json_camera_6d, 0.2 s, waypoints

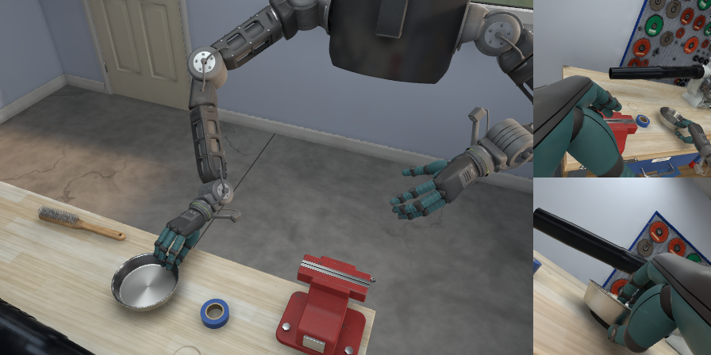R -225 205 975, -38 92 -10, -27 -22 -94, 20, tips 16 31 124, 22 68 125, 3 64 125, -12 65 121. L 280 21 841, -76 23 61, 42 -54 73, 96, tips 15 12 123, 21 -106 124, 4 -106 125, -13 -107 122. Camera 813, 0 -76 -65
{"right": {"position": [-0.225, 0.205, 0.975], "rotation": [0.885, 0.324, -0.334, -0.274, -0.216, -0.937], "gripper": 0.020, "thumb": [0.016, 0.031, 0.124], "index": [0.022, 0.068, 0.125], "middle": [0.003, 0.064, 0.125], "ring": [-0.012, 0.065, 0.121]}, "left": {"position": [0.280, 0.021, 0.841], "rotation": [-0.498, -0.809, -0.312, 0.424, -0.541, 0.726], "gripper": 0.096, "thumb": [0.015, 0.012, 0.123], "index": [0.021, -0.106, 0.124], "middle": [0.004, -0.106, 0.125], "ring": [-0.013, -0.107, 0.122]}}

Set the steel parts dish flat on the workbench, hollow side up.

{"right": {"position": [-0.225, 0.205, 0.974], "rotation": [0.885, 0.324, -0.334, -0.274, -0.217, -0.937], "gripper": 0.029, "thumb": [0.015, 0.023, 0.124], "index": [0.021, 0.072, 0.125], "middle": [0.003, 0.071, 0.125], "ring": [-0.012, 0.071, 0.121]}, "left": {"position": [0.280, 0.020, 0.841], "rotation": [-0.498, -0.809, -0.312, 0.424, -0.541, 0.726], "gripper": 0.096, "thumb": [0.015, 0.012, 0.123], "index": [0.021, -0.106, 0.124], "middle": [0.004, -0.106, 0.125], "ring": [-0.013, -0.107, 0.122]}}
